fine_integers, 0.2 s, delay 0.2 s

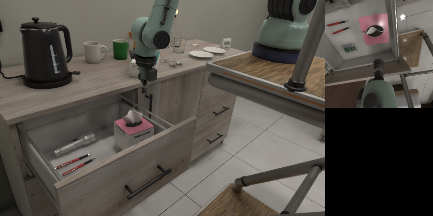R 501 366 274, 0 0 -100, 0 -100 0, 40. Camera -45 849 602, 61 -64 -47, -70 -71 7
50058,36602,27372,31367,-3,-61,4000

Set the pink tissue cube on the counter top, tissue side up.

51260,37298,19093,31413,12,-11,4000
